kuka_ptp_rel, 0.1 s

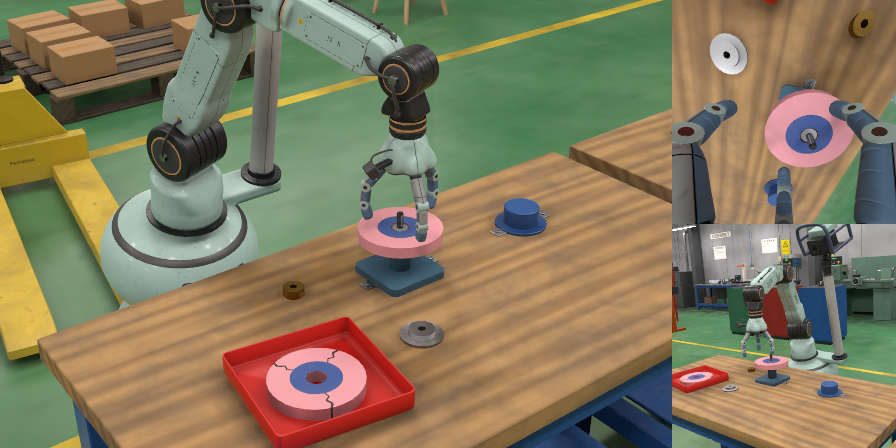R joints -19 13 84 -4 73 -143, 467 149 999, 0 0 -100, -95 30 0, 114, tips 0 -66 147, 56 32 147, -56 32 147. Torso joints 144. Base. Camera 1614 -777 1786, -72 49 -48, 57 82 -2

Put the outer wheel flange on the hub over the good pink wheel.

PTP_REL {A1 1.81, A2 2.89, A3 -4.86, A4 0.45, A5 1.95, A6 -1.60}
GRIP(99.2)
SET_thumb({thumb_x 0.0, thumb_y 2.2, thumb_z 0.1})
SET_index({index_x -3.4, index_y -1.4, index_z 0.0})
SET_middle({middle_x 2.3, middle_y -2.0, middle_z 0.0})
